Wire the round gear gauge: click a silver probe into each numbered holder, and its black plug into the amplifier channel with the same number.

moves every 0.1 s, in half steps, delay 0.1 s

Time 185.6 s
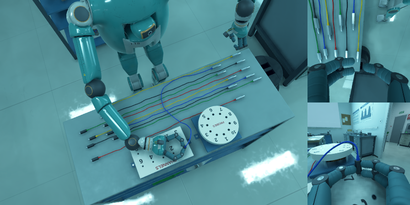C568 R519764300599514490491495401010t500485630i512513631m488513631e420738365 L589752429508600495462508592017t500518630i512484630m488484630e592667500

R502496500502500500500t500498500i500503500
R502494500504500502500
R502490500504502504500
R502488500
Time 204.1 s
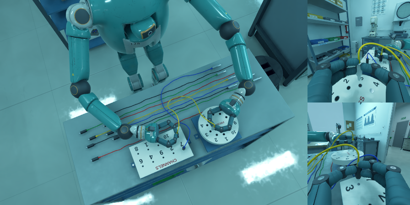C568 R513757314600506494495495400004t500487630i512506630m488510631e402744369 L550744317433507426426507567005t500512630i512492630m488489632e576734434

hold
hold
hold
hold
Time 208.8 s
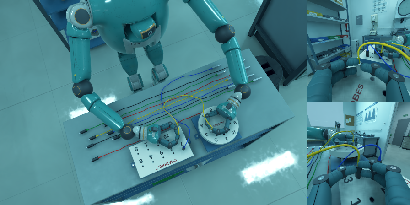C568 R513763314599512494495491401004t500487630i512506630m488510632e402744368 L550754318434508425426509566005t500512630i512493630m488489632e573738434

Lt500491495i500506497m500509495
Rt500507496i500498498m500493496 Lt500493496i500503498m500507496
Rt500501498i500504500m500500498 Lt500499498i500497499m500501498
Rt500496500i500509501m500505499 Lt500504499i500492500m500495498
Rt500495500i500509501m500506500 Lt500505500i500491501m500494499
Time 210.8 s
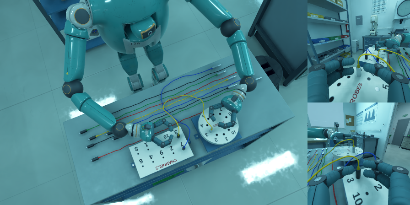C568 R502753315598517494496490401018t500482630i512517631m488517631e386733365 L556744326434513426427510567018t500518629i512483631m488483630e585731445

R414490510494494534500 L534492572521506473500
R414492508494492536500 L534494574521506471500
R414494510494492534500 L534494574521506471500e541424552
R414494510494494534500 L534492572521506471500
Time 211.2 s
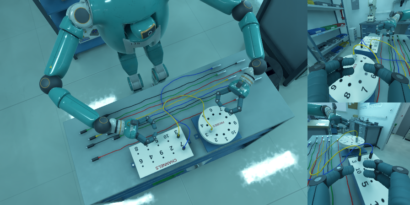C568 R484751317591541497503485401018t500482630i512517631m488517631e371716364 L564742342437538432432514572018t500518629i512483631m488483630e596717458

R414492508494494536500 L534492572523506471500
R416496508494494536500 L532496572523508471500
R416496510494492534500e467434516 L532496570521508471500
R414502510496492536500 L532504572521506471500
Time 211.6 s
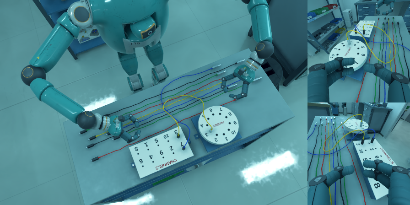C568 R464750319577563498512482402018t500482630i512517631m488517631e361700368 L571741359445561443439517577018t500518629i512483631m488483630e600702468

R414508510494494536500 L532512574521506471500
R414516510494494536500 L532522574523506471500
R414516508494494536500 L532526574523506471500
R414520508494494536500 L532532574523506471500
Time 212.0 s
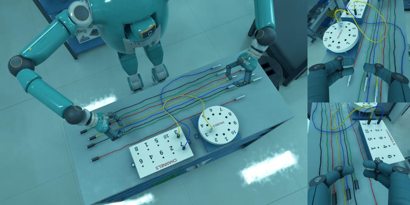C568 R445752321558582498521482404018t500482630i512517631m488517631e356691372 L578745375459580456445517582018t500518629i512483631m488483630e601693476

R414520510494494534500 L532532574521506471500
R414522510494494534500 L532532572521506471500
R414522510494494536500 L530532573523506471500
R414522508494494536500 L530534573523506471500
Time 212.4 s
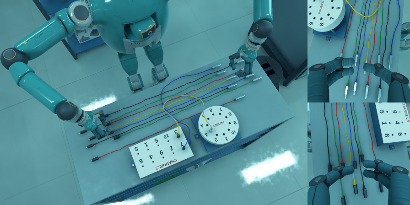C568 R425757324535594495530485406018t500482630i512517631m488517631e352686377 L585753392477593471453515587018t500518629i512483631m488483630e600687483

R416522508496494536500 L532534572521506471500
R422530510496494534500 L530538569521506473500
R432536509494494530500 L525542563519506475500
R442544507495496526500 L521546551517504477500
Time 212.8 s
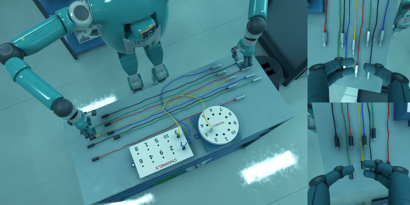C568 R407763326510599493537489408018t500482630i512517631m488517631e349684380 L592761408496599487459511591018t500518629i512483631m488483630e599684488

R454546504497498522500 L516548541513504481500
R474534503499498512500 L509534524509502490500
L502512508504500496500
hold
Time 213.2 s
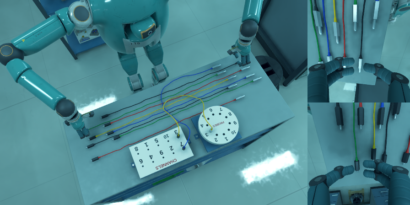C568 R398770327497600491540493409018t500482630i512517631m488517631e349686380 L596769415507600495462507592018t500518629i512483631m488483630e600685488

L500500500
R500502500 L500502500
R496516498492502496500 L504518504492500496500
R490534499484502493500 L508536506484500493500
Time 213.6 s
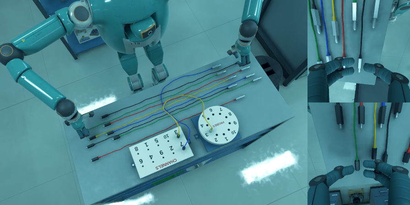C568 R398772326498599488540490409018t500482630i512517631m488517631e348686380 L596771415509599493462510592018t500518629i512483631m488483630e600685488

R490538501486502493500 L506538508486502493500
R494534502490500495500 L502532504490502497500
R498528500e502500498 L502526500494500498500
R500522500e502504496 L500522500
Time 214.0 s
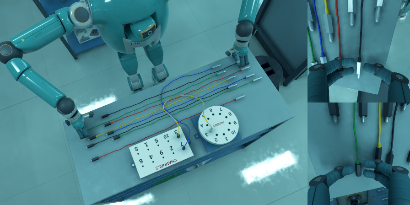C568 R396779326502598480539481410018t500482630i512517631m488517631e347687382 L597778416512598484463519591018t500518629i512483631m488483630e599686490

R500510498e504502496 L500514500
R498506502e502502498
Lt500501502
hold
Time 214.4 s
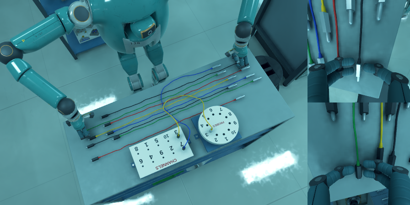C568 R396780326502598480539481410016t500484628i512517631m488517631e347687381 L597779416512598485463519591016t500516628i512483631m488483630e600687490

Rt500501502i500497500m500497500 Lt500499502i500503500m500502500
R502502500t500504502i500495500m500495500 Lt500496502i500505500m500505500
Rt500504501i500495500m500495500 L500500498i500505500
R502500498t500503501i500495500m500495500 Lt500497501i500505500m500505500
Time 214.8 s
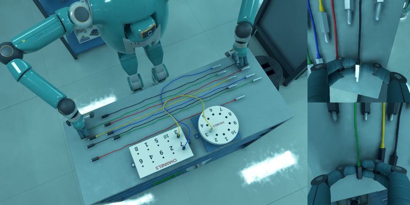C568 R396780327502598481539482410010t500487629i512513631m488513631e347687381 L597779416512598485463519591010t500513629i512487631m488486631e599687490

Rt500498501i500495500m500500499 Lt500502501i500505500m500499500
Rt500500499i500499499m500499499 L500500498t500501500i500501499m500501499
R500500498t500502498i500499498m500497498 Lt500498499i500502498m500503498
L500498500i500502498
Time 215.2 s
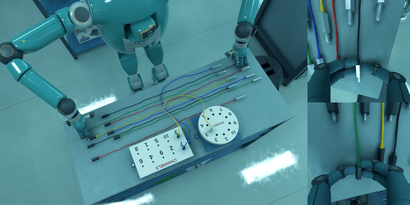C568 R396780326502598480539481410009t500486629i512511630m488513630e347687381 L597779416512598485463519591009t500514629i512489630m488487630e600687490

Rt500503499
R500500500i500498499 L502500500
L500502500t500498499m500503499
R500502500 L500504500
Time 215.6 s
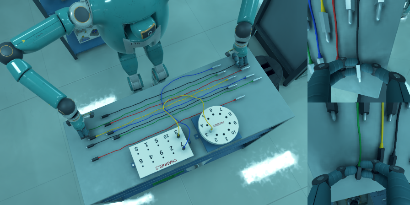C568 R396780326502598480539481410007t500487628i512511630m488512630e347687382 L597779416512598484463519591007t500513629i512490630m488488630e599687490

R500504500m500497499
hold
hold
R500502500
L500502500
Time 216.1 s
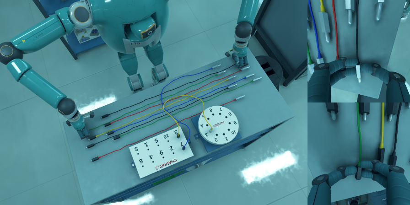C568 R396780326502598480539481410007t500487628i512511630m488512630e347687382 L597779416512598484463519591007t500513628i512490630m488488630e599687490

hold
hold
R500492500 L500492500
R502478500502502496500 L500478498500500502500
R510456495503502486500 L497458490493498510500t500498499
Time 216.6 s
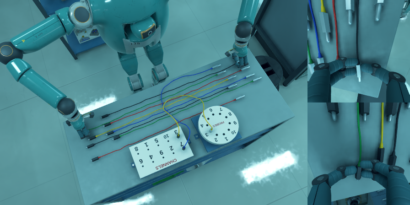C568 R397778326503598481538481410007t500487629i512510630m488511630e347686382 L597777416512598484463519591007t500513629i512490630m488488630e599685491

R520442493505502476500t500503499i500497500m500497499 L493446484487498519500t500497499i500502499m500503499
R535442488506504468500t500504498i500497499m500496498 L487440473485498525500i500503499m500504499
R555448481508506464500 L480442459483496529500t500496498
R567458479508504464500t500505498i500496498m500495498 L475448447482496531500t500495498i500504499m500505498
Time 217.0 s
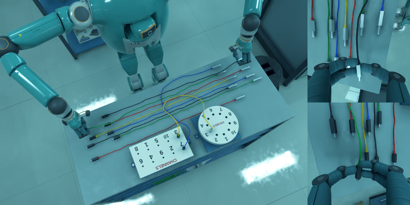C568 R405766324524596485531477408006t500487629i512510630m488511630e346682385 L594764410495596474457522588006t500513629i512491630m488488631e598679494

R575464476508504464500t500506497 L471450437480496531500t500494497i500504498
R579466476508504464500i500495498m500494497 L467452436482496531500i500505498m500506497
R579468476508504464500t500507497m500493497 L467454436482496531500t500493497m500507497
R579468476508506464500t500507496i500495497 L469454436480496533500t500493496
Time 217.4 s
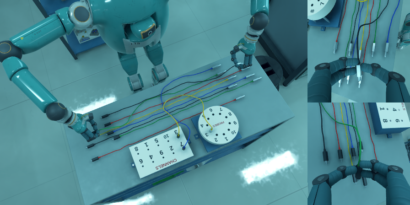C568 R422758319549587489521476405005t500488629i512509630m488511631e349686380 L586753396474588460450523583005t500512629i512492630m488488631e599681491

R577468476508506464500t500508495i500494497m500492496 L469454436482496531500t500492495i500506497m500508496
R577468478508504464500 L467454436482496531500t500491495
R579472478508504464500e525532473 L467456436480496531500m500509496
R581476476508504464500e529536473 L467462434480496531500t500490494i500507496m500509495
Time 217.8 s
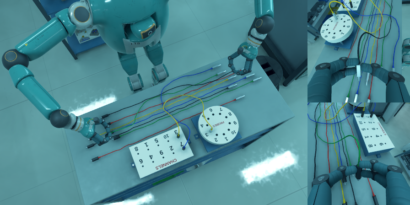C568 R440751314570571492511478403005t500488629i512508630m488511631e353693374 L579743381456573447442522578005t500512630i512492630m488488631e600687486

R587480474508506464500e535546470 L464468430482498531500
R593490473508506466500e542558468 L460478422481496529500t500489494i500508496m500511495
R599500471508504466500t500509495m500491496e552566465 L454492414481496529500
R601502471506504468500t500510494i500494496m500490495e560576469 L453500412481496529500t500488492i500508495m500512494
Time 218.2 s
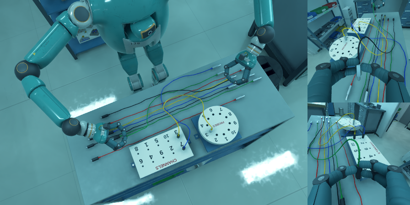C568 R461748308586550493503482402005t500488629i512508630m488511631e363705367 L570737364443553437436519574004t500512630i512493630m488488631e601699475

R601502471506504468500t500509495i500494497m500491496e569584474 L453504412479496529500
R601504471506506468500t500510494i500493497m500490495e579590482 L451504410480496531500e481576433
R601508471506506468500t500511493i500492496m500489494e589590487 L451508410482496531500e470580427
R601506471506506468500t500512493e602584495 L449506410481496529500e456592428
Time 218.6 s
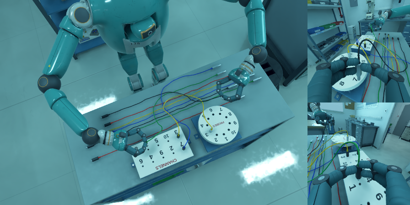C568 R483748301595529492496487401004t500488630i512507630m488511631e380723362 L559737344435530430430514570004t500512630i512493630m488488632e597716460

R599508473508504468500e612574500 L452512414483496527500e446592429
R589518477507504474500m500488494 L456520426485496523500e445574437
R577530486505504480500 L457530442489496517500e447558447
R554536491501504488500e581534514 L468534462494498508500e456548464
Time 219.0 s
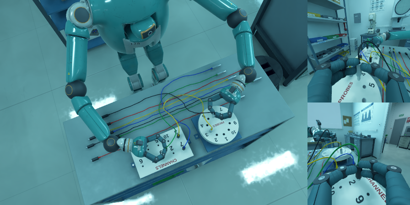C568 R503752296599509491492494401004t500488630i512507630m488511631e404735363 L550741328433510426427508567004t500512630i512493630m488488632e585732446

R534538496500502494500 L479536477496498504500e463542478
R516530501 L490526491e480526491
Le494506498
hold
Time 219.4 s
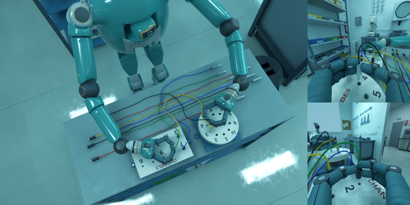C568 R508757296599507490491494401004t500488630i512507630m488511631e412738364 L547746325434508425426508567004t500512630i512493630m488488632e580738443

hold
hold
L500502500
hold
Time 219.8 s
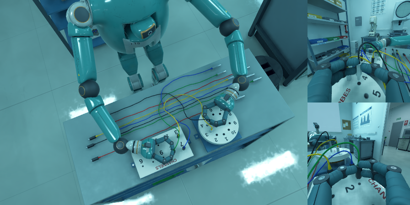C568 R508757296599507490491494401004t500488630i512507630m488511631e412738364 L547746325434508425426508567004t500512630i512493630m488488632e580738443

L500502500
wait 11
R500506498500500504500 L500506500504500498500
R500512498498500508500 L500512500508500496500
R500514498 L500512500506500498500
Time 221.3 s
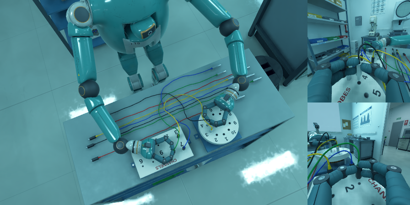C568 R507758296599509490491494401004t500488630i512507630m488511631e412738364 L547748325434510426426508567004t500512630i512493630m488488632e580737443

R500514500498500504500 L500510500
R500512500 L500512500
R500510500 L500512500
R498512500 L500516500
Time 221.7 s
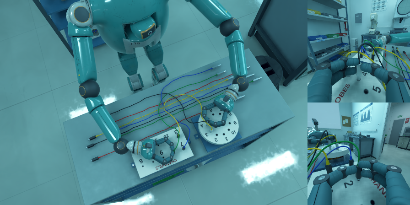C568 R507760295599511490491492401004t500488630i512507630m488511631e413738364 L547750325434512426426507567004t500512630i512493630m488488632e579738443

R498516500 L500518502
R500518500 L502522502
R500520500 L502522500
R498522500 L502522500
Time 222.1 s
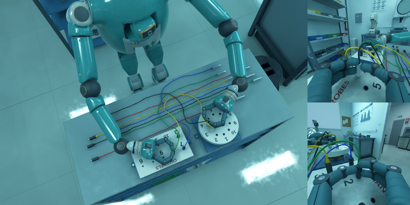C568 R507762296599510490491492401004t500488630i512507630m488511631e415738364 L547752325434511426426507567004t500512630i512493630m488488632e578739442

R498526500 L502528502
R498526498 L502532502
R498528498 L502536502
hold
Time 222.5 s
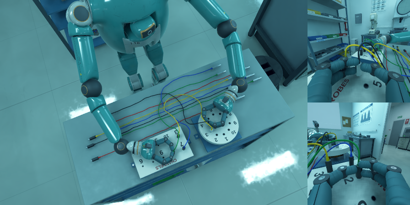C568 R507763296599510490491492401004t500488630i512507630m488511631e416738365 L547754325434510426426507567004t500512630i512493630m488488632e577741442

hold
R498520498 L502520500
R500512500 L502512500
R500506500 L500506498
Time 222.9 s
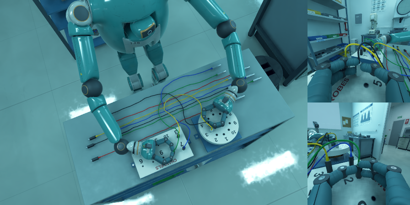C568 R507763296599510490491492401004t500488630i512507630m488511631e415738365 L547754325434511426426507567004t500511630i512493630m488488632e577740442

R500500498 L500500498
hold
hold
L500500500
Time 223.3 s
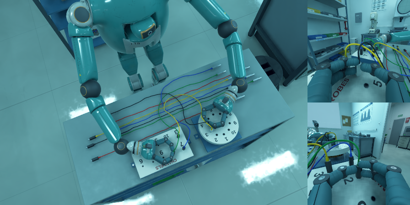C568 R507763295599511490491492401004t500488630i512507630m488511631e414739364 L547754325434512426426507567004t500512630i512493630m488488632e578740442

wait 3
Rt500512492i500492496 Lt500488492i500508496
Rt500509493i500495497m500491495 Lt500491494i500505497m500509495
Rt500502496i500502499m500498497 Lt500498497i500498499m500502497
Rt500496499i500508501m500504499 Lt500505499i500492500m500496498
Rt500495500i500510501m500506500 Lt500506500i500491501m500495499
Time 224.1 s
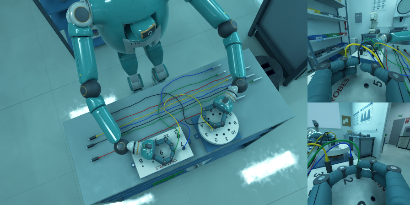C568 R507762295599511490491492401005t500487629i512508629m488511631e414738364 L547754325434512426426507567006t500512630i512491630m488488631e578740443

Rt500495500i500509501m500506500 Lt500506500i500492501m500495500
Ri500504500m500503500 Li500496501
Ri500501500 Lt500501500i500499500m500499500
hold
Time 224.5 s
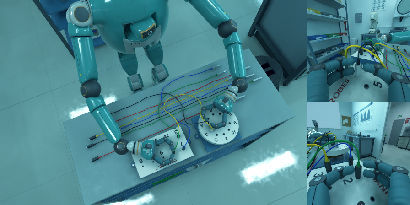C568 R507762295599511490491492401018t500482629i512517630m488517630e414738364 L547753325434512426426507567018t500518629i512483631m488483630e578740442

hold
Rt500501500
hold
L500500500
R496490502 L502490502
R490474503 L506476506
R474462503 L515464517
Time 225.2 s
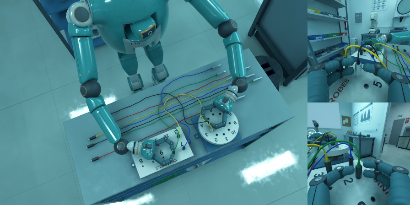C568 R507761296599511490491492401017t500483629i512517630m488517630e411738364 L547752325434512426426507567018t500518629i512483630m488483630e579739443

R458458504 L526458531502500500500
R444462509498498508500 L536464544506502494500
R437472513497496520500 L539474550511504483500
R431484516496494530500 L541484556517506477500
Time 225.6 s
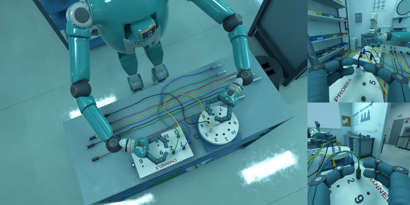C568 R497752297598516491492491401017t500483629i512517630m488517630e396735364 L553744333434516427427508568018t500518629i512483630m488483630e588732451

R429492518494492534500 L541488558521506473500e548424540
R429492518494492534500e429436492 L541492558521506471500e542422538
R429492518496492534500e436432493 L539492560521508471500e534426534
R431492518496492534500 L539492560521508471500
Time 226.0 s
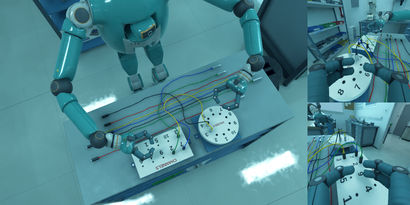C568 R481751301592540494499486401017t500483629i512517630m488517630e379722362 L562742346437540434432512572018t500518629i512483630m488483630e597715460

R431494518494492536500 L539494558521506471500
R431492518494492536500 L539492556521506471500
R431498518494494536500 L537498558521508471500
R433504517494494536500 L537504558521508471500
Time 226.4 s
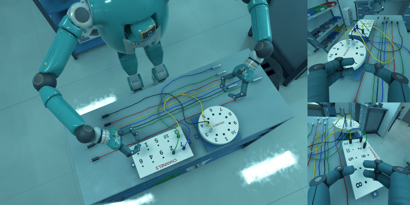C568 R465750305578562496509483402017t500483629i512517630m488517630e370709363 L570741359446563444438515577018t500518629i512483630m488483630e600703467

R431506518496492534500 L539512558521506471500
R431510518496492534500 L539520558521506471500
R431518520494492536500 L539528560521506471500
R431520520494492536500 L537530558521506473500
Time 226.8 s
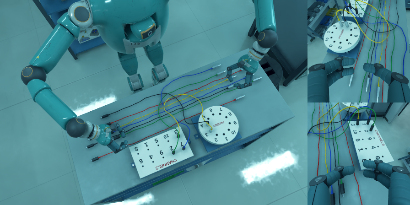C568 R450752309559581496518482403017t500483629i512517630m488517630e364701366 L579745372459581457445516582018t500518629i512483630m488483630e601695472

R431520518494494536500e483466511 L537532558521506471500
R431522518496494534500e485468511 L537532558521508471500
R431520518496492534500 L537532558521508471500
R431522520494492536500 L537534558521506471500
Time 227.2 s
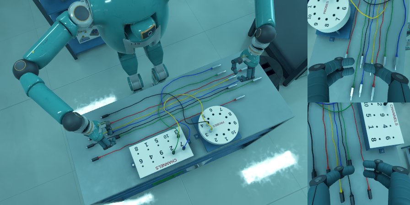C568 R434757313536593495528484405017t500483629i512517630m488517630e360694368 L588752385477593472453514587018t500518629i512483630m488483630e601691476

R433522517494494536500 L537534558521506471500
R435528517496494534500 L535538556521506473500
R439538517496494532500 L531544551519506475500
R449546513495494528500 L526548543515504477500
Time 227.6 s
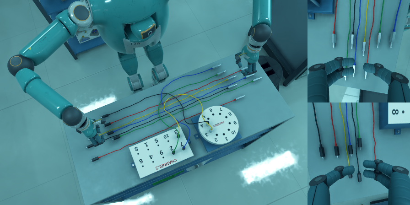C568 R418762317511599492536489407017t500483629i512517630m488517630e357692371 L596761398496599487459510591018t500518629i512483630m488483630e601690479

R460548510495496524500 L520548533513504481500
R478534507499498514500 L511534519509502488500
L504514508
hold
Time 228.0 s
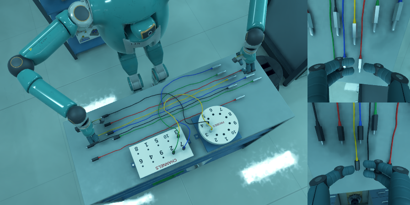C568 R411770319497599490540492409017t500483629i512517630m488517630e357694371 L600769404508600495462507592018t500518629i512483630m488483630e601692479

R500500500
hold
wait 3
L498498498
hold
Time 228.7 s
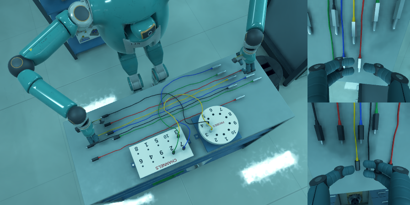C568 R411770319497600490540492409017t500483629i512517630m488517630e357694371 L600769404508600496462507592018t500518629i512483630m488483630e601692479

L500500500
hold
R498506500496500498500 L502508502496500498500
R492524498488500495500 L506526504488500495500
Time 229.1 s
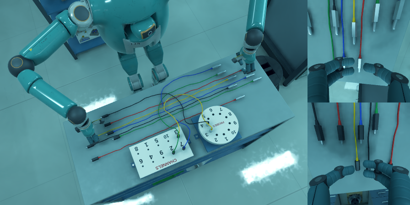C568 R411771318498599489540491409017t500483629i512517630m488517630e357694371 L600769404508599494462508592018t500518629i512483630m488483630e601692479

R488538499484500493500 L508538508482500495500e499492526
R492536500488500493500 L508536506486500497500e499494518
R496530500494500496500 L504530502492500496500
R500520498496500498500 L502522500
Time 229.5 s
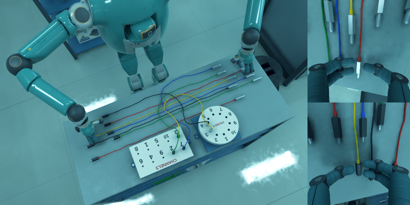C568 R409777318502598480539481410017t500483629i512517630m488517630e354695374 L602776405512598484463519591018t500518629i512483630m488483630e601691483

R500524502 L498524504
L500508500
R500504500t500499501
hold
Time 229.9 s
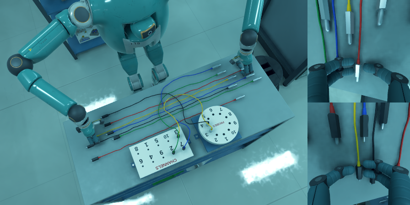C568 R409780318502598480539481410016t500483629i512517630m488517630e354696374 L602779405512598484463519591017t500517628i512483630m488483630e601692483

Lt500501502
Rt500504501i500495500m500495500 L502502498t500496501i500505500m500505500
R500502500
Rt500504501i500495500m500495500 Li500505500
R500500498t500503500i500495500m500495500 L500500498t500500501i500505500
Rt500498500i500495500m500501500 Lt500502501i500505500m500499500
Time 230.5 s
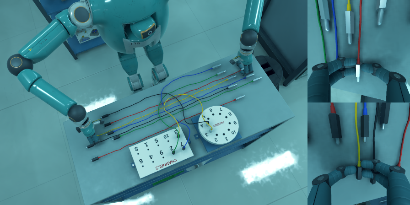C568 R409780318502598480539481410008t500487629i512511631m488512631e354696374 L602779405512598484463519591009t500514629i512488631m488487631e601692483

Ri500495500m500501500 Lt500500499i500500499m500501499
Rt500501499i500499499m500498499 Lt500498499i500500499m500503499
Rt500504498i500499498m500496498
Rt500503499i500500499m500496499 Lt500497499i500502499
